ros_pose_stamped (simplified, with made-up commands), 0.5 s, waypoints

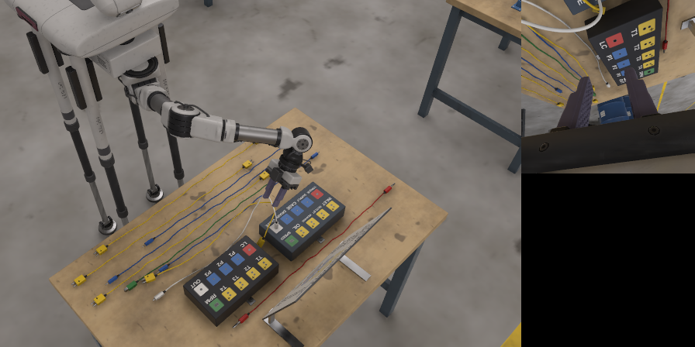R 843 45 218, 3 -57 -82, 99 -10 10, 37. Base. Camera 1579 -740 1649, -45 45 -77, 69 72 1
pose: {position: {x: 0.8427, y: 0.0451, z: 0.2181}, orientation: {x: 0.719, y: 0.629, z: -0.185, w: 0.232}}
gripper: {position: 0.0375}
base: {forward: 0.0000, left: 0.0000, turn_left: 0.000}

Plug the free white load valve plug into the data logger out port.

pose: {position: {x: 0.8147, y: -0.0554, z: 0.2115}, orientation: {x: 0.867, y: 0.370, z: -0.090, w: 0.321}}
base: {forward: -0.0001, left: 0.0002, turn_left: 0.000}
